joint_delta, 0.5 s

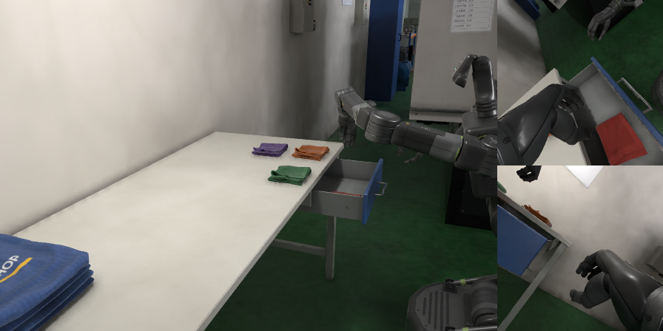R joints 49 112 -99 124 -85 -57 165, 363 -468 742, 71 1 -70, 70 0 71, 34, tips 15 22 124, 21 72 126, 4 72 125, -12 71 122, -27 74 109. L joints 117 2 -87 59 113 -75 -33, 560 -98 901, 0 17 -99, 0 99 17, 45, tips 15 -17 124, 21 -77 125, 4 -77 125, -13 -77 122, -28 -78 109. Torso joints 128. Base. Camera 245 1600 1405, 40 -85 -33, -91 -41 -3

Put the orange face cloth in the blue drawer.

R500500500500500501500501t500500500i500500500m500500500r500499500l500500500 L500499500499500500500500t500500500i500500500m500500501r500500500l500500500 B593437504
